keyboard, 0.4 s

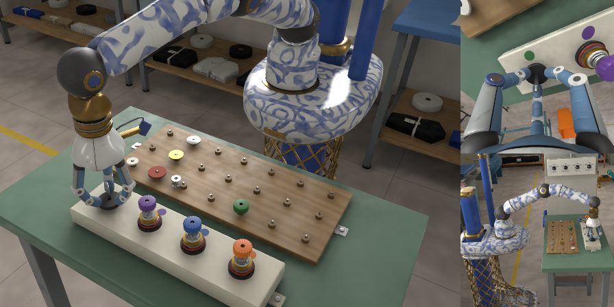R -214 555 581, 0 100 1, 14 1 -99, 28, tips 0 -21 147, 19 11 147, -19 11 147. Base. Camera 1498, 1 62 79, 100 -2 0

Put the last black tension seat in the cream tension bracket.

> f5 x15 thumb 0 -17 6 index 18 11 9 middle -19 10 9
